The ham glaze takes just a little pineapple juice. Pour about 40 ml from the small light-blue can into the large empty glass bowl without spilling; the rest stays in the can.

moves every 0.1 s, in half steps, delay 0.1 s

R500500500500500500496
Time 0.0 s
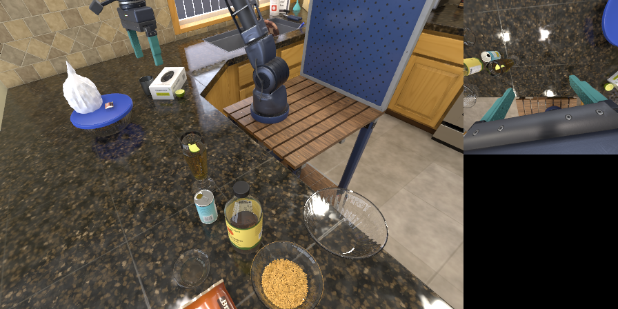C544 R429563416500600493431505572110e476503537

R510508493499502503500
R527520482497502507493
R548536468495504511500
R567550456493506514496
R580560447491506516500
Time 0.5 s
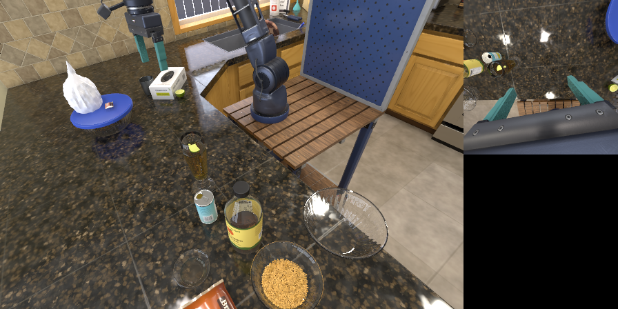C544 R434566413496600491432503573099e478502536

R587566442491508518496
R590570440489508519500
R592572439489508519497
R589572439488508518500
R589572439488508518496e566474444
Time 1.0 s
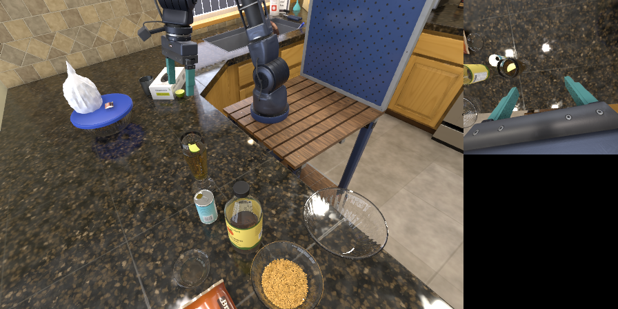C544 R452581401481597485436500577092e491496529

R586572438486508519500e571474436
R586574438486506519500e578476426
R584576435488506518500e589478414
R581576434488506518500
R576578430488508518500
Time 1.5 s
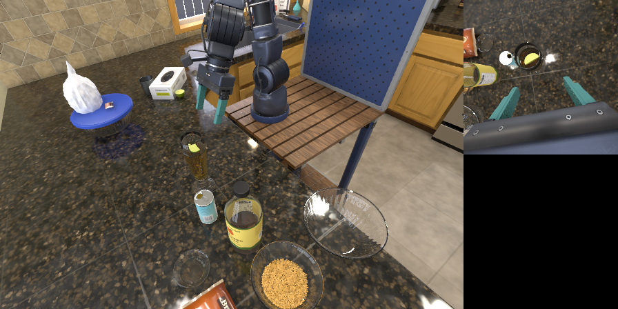C544 R471597388468592478441499580088e507490515

R571580429486508519500
R560582424486506519500
R548584420488506518500
R527582415488506518500
R502580410488506518500e627544344
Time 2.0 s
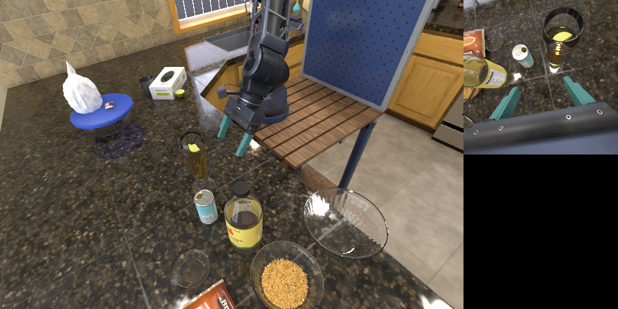C544 R484614372454584472445498584088e533489489

R476572410487506516500e603552348
R453564411487506513500
R441550422491504511500
R439536437
R451522458
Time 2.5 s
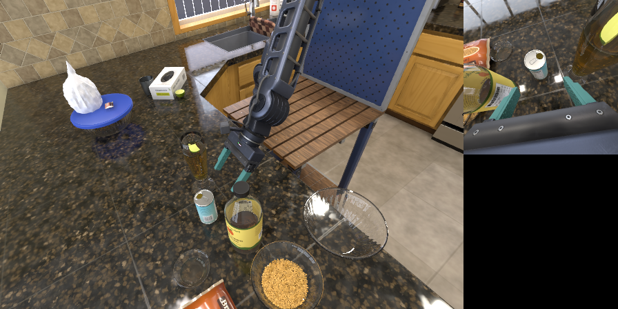C544 R478628354445577467449500586088e555499458

R470510477
hold
hold
hold
R488514493
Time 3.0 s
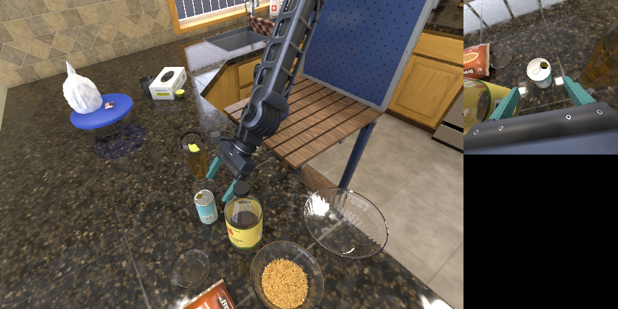C544 R473630350444576467449500586088e555503449

R474532486
R458550477
R449560474
R448564472
R453562473
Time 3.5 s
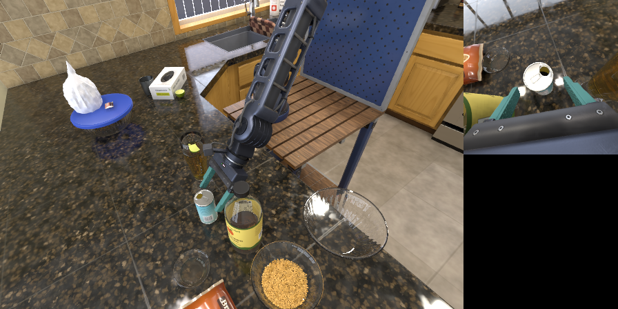C544 R466639346444576467449500586088e555508440

R462550479
R472538483
R482522491
hold
hold
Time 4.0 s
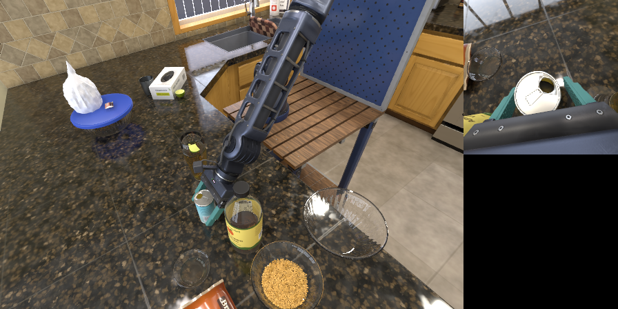C544 R459648342444576467449500586088e553515428

R500500500500500500460
R500500500500500500460
R500500500500500500460
hold
R500498500500500500460
R500498500500500500460
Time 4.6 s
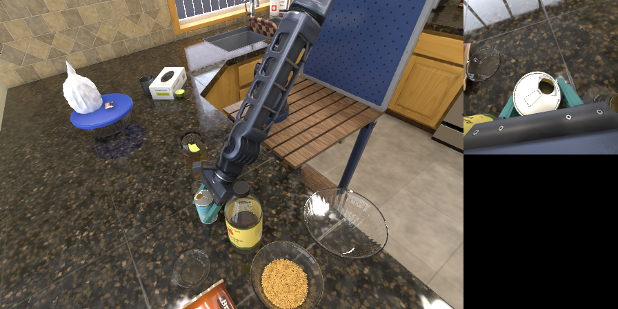C544 R459648342444576467449500586054e553516427

R500498500500500500490
R500490500500500500490
R500480500500500500490
R500464500
R500454500
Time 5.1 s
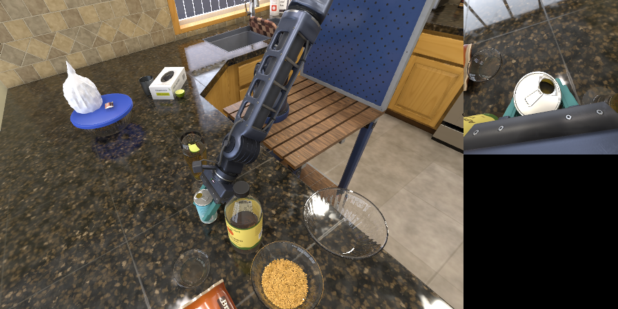C544 R459647342444576467449500586053e552515428

R501448502
R501450502e483472540
R502464499
hold
hold
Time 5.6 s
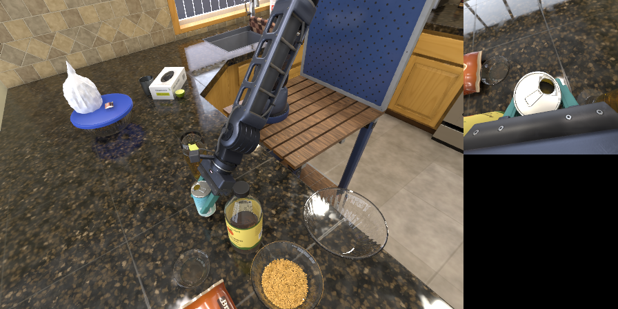C544 R459637342444576467449500586053e548509436

hold
R500498500
hold
R507486503
R517464508
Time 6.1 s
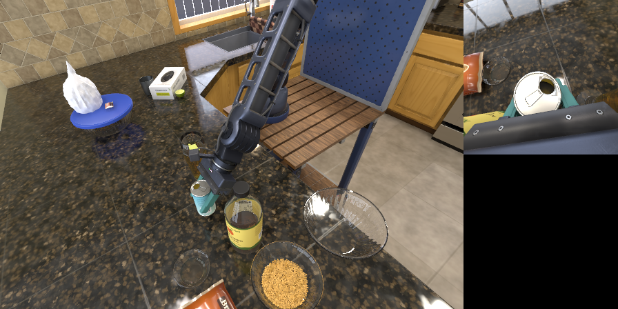C544 R459637342444576467449500586053e548509436

R538444521
R561434534500504500500
R584432547500506500500
R600438556500508500500
R609442555500508500500e522460605
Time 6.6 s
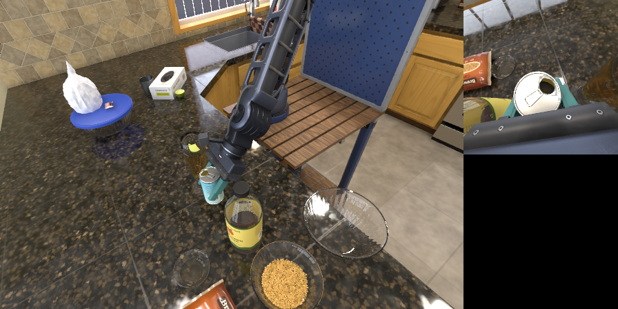C544 R468626347444576467450500587053e550502449

R615448546502510499500e516468597
R620450526502512499500
R624454502500512500500
R625460475500514500500
R623466454500514500500
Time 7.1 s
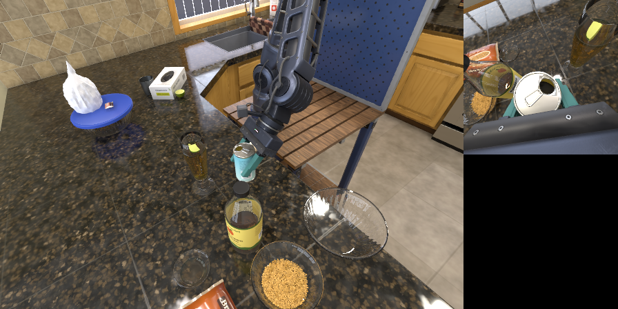C544 R492615355442576471456500590053e553495468

R620474439498512497500e552520473
R618478431496512493500
R616486425491510489500
R616490421486510486500
R613498418481508479500e539524465
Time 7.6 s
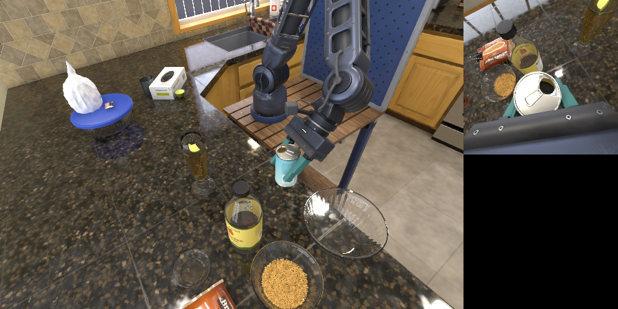C544 R517609343441577475465504594053e563499464

R613504418477506477500
R612510419474504472500
R607518422470502469500
R595520430467500469500
R582520439466500467500
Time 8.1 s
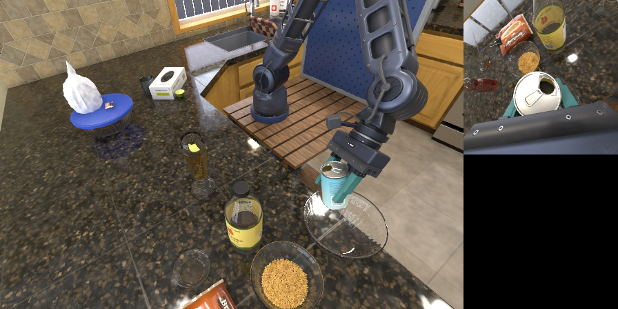C544 R541610326454582465472524593053e570504457

R566520451466500467500
R554520459465500466500e504502499
R544518466465498466500
R536516471466498467500
R527516480466500467500
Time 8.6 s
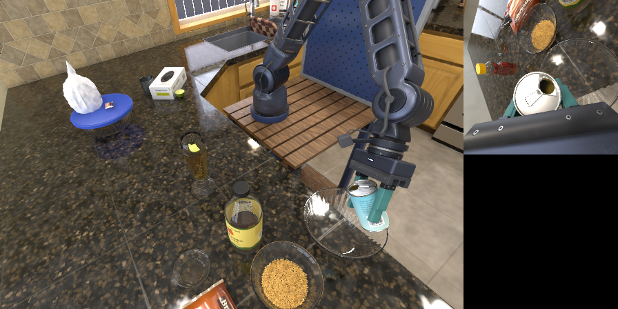C544 R556615315473579445482551584053e571505455

R522514483467500469500
R515514490470500469500
R510510493473498474500
R505506497481500482500
hold
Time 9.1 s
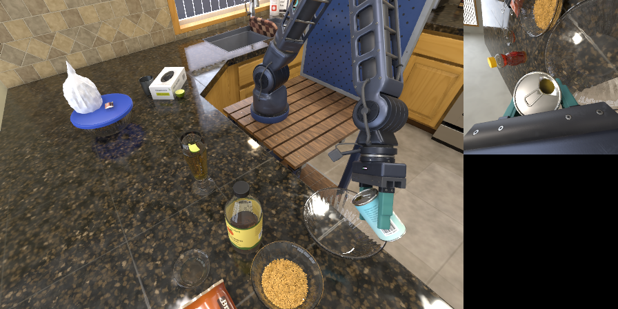C544 R561618312490569429495571570053e571505455

R502500499495500496500
hold
hold
hold
hold
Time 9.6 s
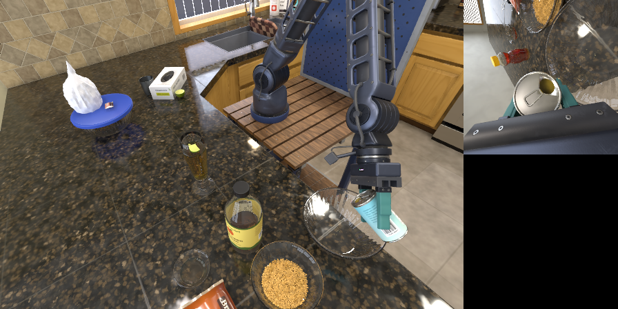C544 R561619311493566425498575566053e571505455

hold
hold
hold
hold
hold
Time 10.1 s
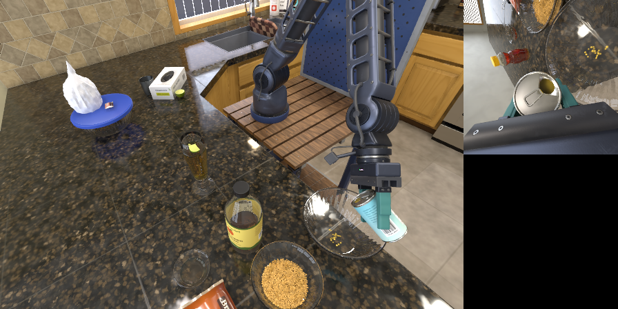C544 R561619311493566425498575566053e571505455

hold
R500500500498500497500
R500500500497500495500
R498500501494500494500
hold
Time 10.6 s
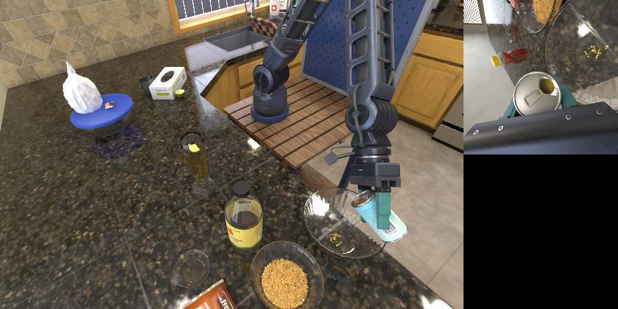C544 R561619311494566425499575566053e570505455

R501498502496500498500
R500498500
hold
hold
hold
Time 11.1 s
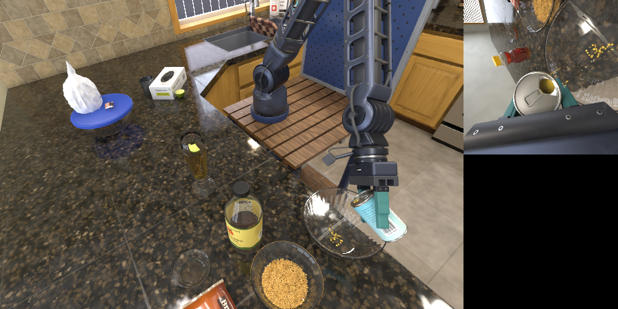C544 R561619311495564423501577564053e571505455

hold
hold
hold
hold
hold
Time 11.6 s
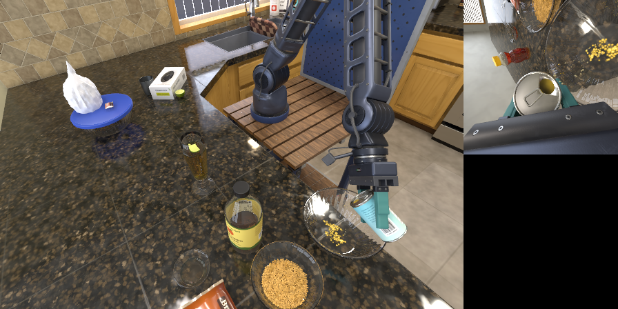C544 R561619311495564423501577564053e571505455

hold
hold
hold
hold
hold
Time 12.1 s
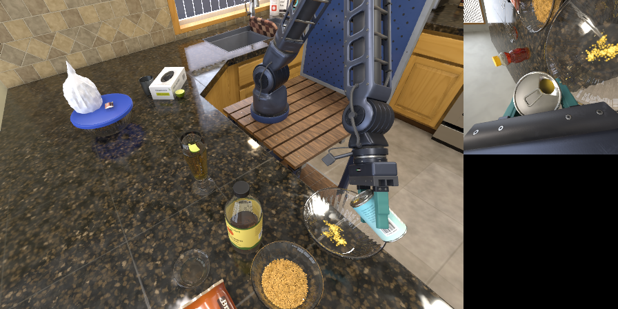C544 R561619311495564423501577564053e571505455

hold
hold
R502500499497500495500
R502500499493500493500
R500500500491500489500
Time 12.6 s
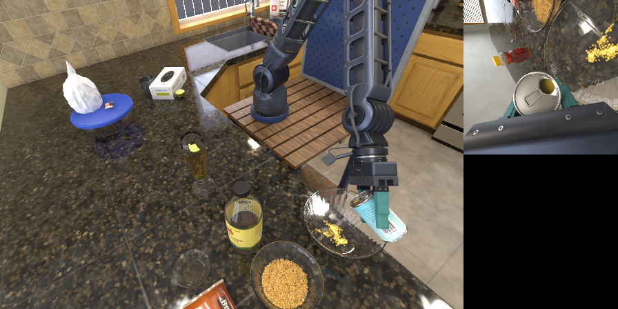C544 R561619311495564423501577564053e570505455

R503498501491500489500
R500498500491500489500
R500498500492500491500
R500498500492500491500
R500498500493500493500
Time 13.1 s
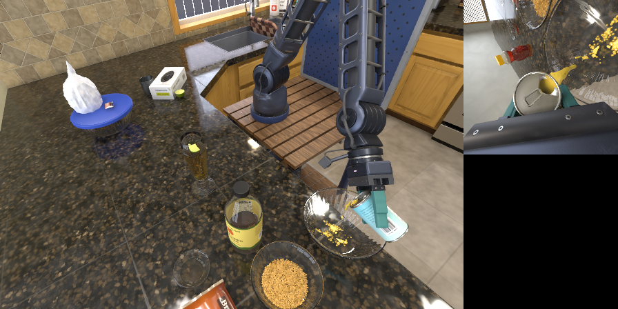C544 R561619311500559419507581559053e569504455

R500500500494500494500
hold
hold
hold
hold
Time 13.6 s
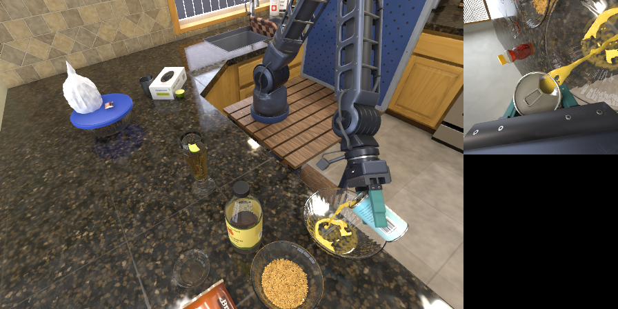C544 R561619311502556417510583556053e568504454

hold
hold
hold
hold
hold
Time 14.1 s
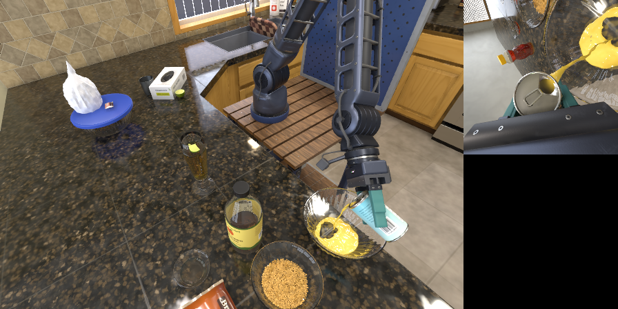C544 R561619311502556417510583556053e568504454

hold
hold
hold
hold
hold
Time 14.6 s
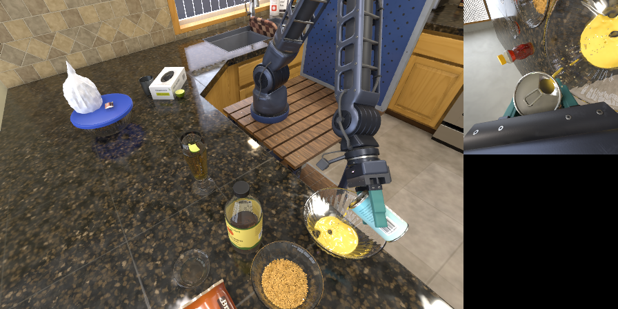C544 R561619311502556417510583556053e568504454

hold
hold
hold
hold
hold
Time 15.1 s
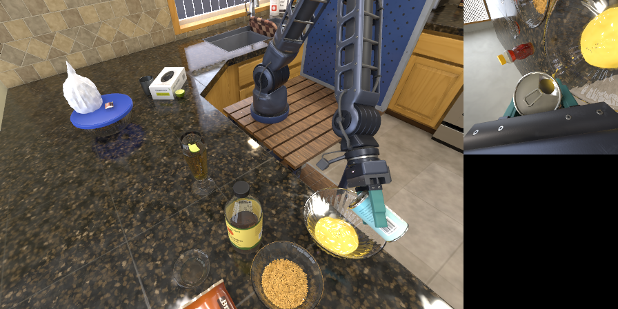C544 R561619311502556417510583556053e568504454

R500500500503500505500
R500500500509500511500
R499500503517500518500
R497498502523500523500
R498496504527500526500
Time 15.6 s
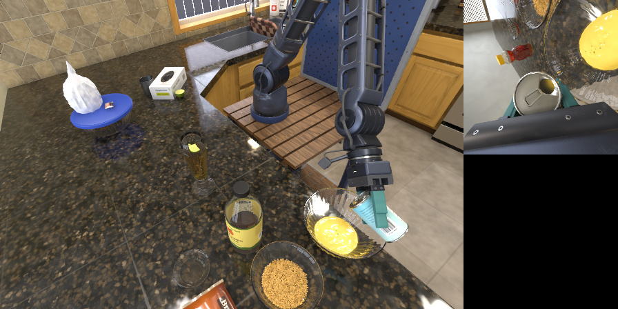C544 R561619311499559419506580559053e570505455

R498496504527500526500
R496496505525500524500
R495496503520500520500
R497496502513500513500
R498498501
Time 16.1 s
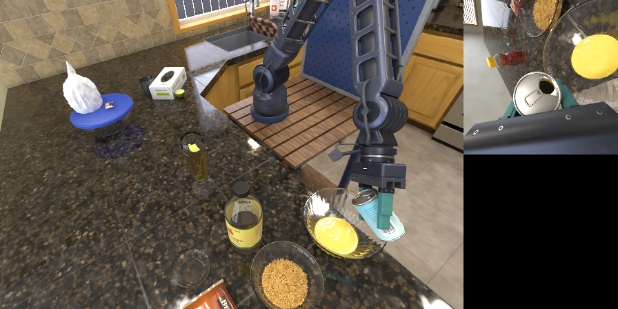C544 R561619312487572431492568573053e571505455

hold
hold
hold
hold
hold
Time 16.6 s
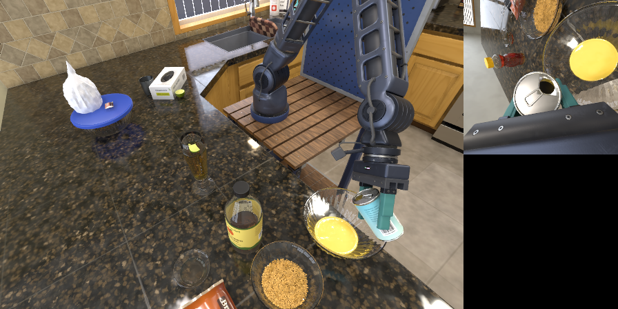C544 R560619312485573433490566575053e571505455

hold
hold
hold
R496494505507500507500
R491488508516500516500
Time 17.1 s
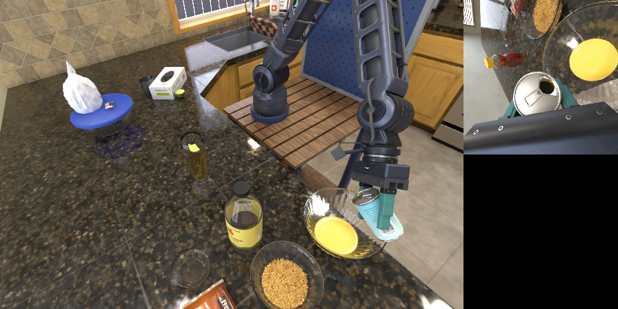C544 R560619312485573433490566575053e571505455

R482482517525500524500
R473480525529500529500
R462480533533500531500e505500504
R453480538534502533500e508502502
R442478543535502534500e505500504
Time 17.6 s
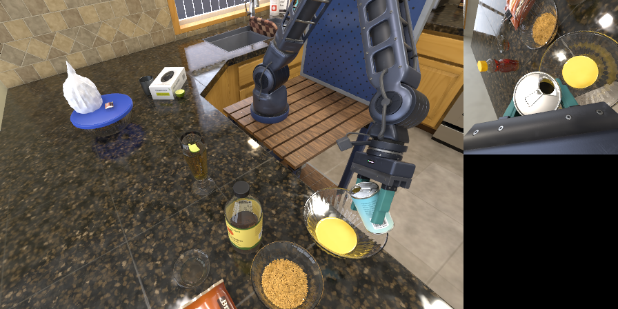C544 R556616316473580446480551584053e571505456

R431478551535500534500e497496507
R409478563534500533500e489492512
R392482572532500534500
R382492579530498531500
R379506582525496527500
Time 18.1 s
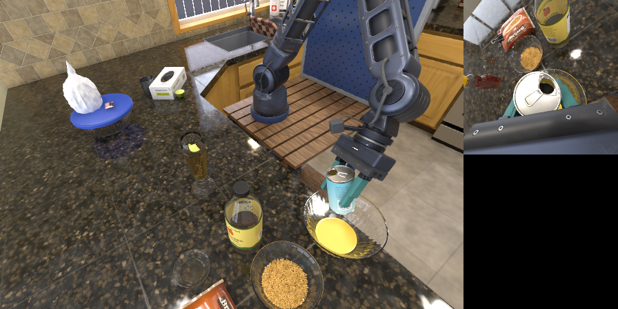C544 R540611327453581466471523593053e570504457

R379520582522494522500e474484519
R385534584517492518500e479486519
R390546580514490514500e483490514
R392552576509488511500
R394560568506488506500
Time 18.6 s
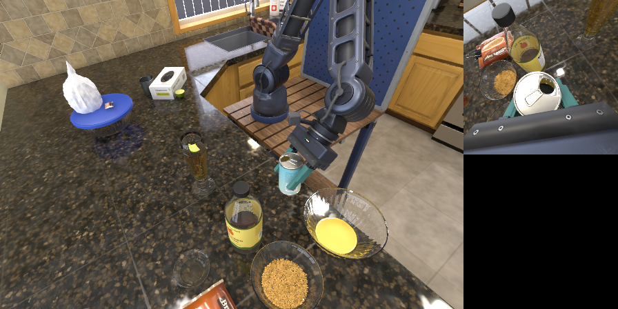C544 R515616344441577475465504593053e565500461

R390564559502488503500
R388566541501488502500
R381562524500488500500
R379558499500488500500e488528428
R377554481500488500500e480534412
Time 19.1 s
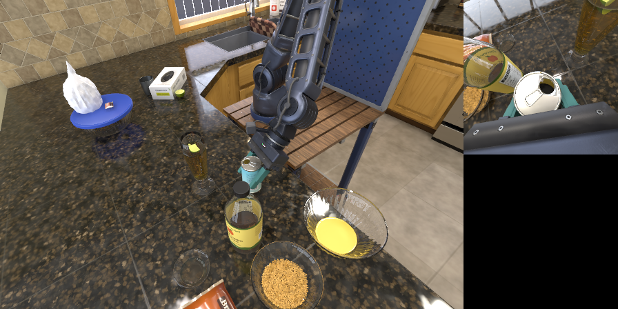C544 R491629354441576472456500590053e561501457

R380552460500488500500e471542402
R386550451500490500500e457544399
R402550447
R419546450
R444542463
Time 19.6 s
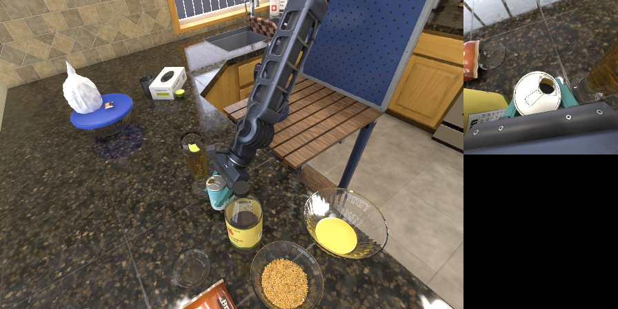C544 R467641347444576468450500586053e554509438

R467536476500498500500
R487524487
hold
hold
hold
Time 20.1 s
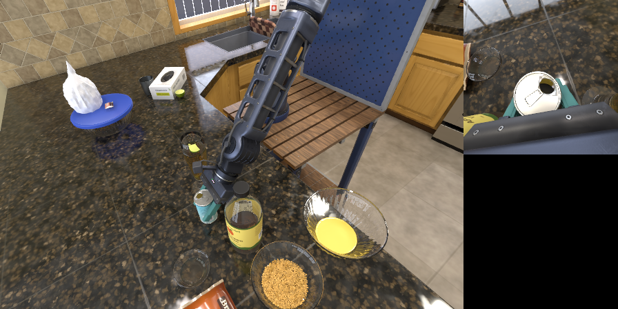C544 R459648342444576467449500586053e551515428

hold
R500500500500500500534
hold
hold
hold
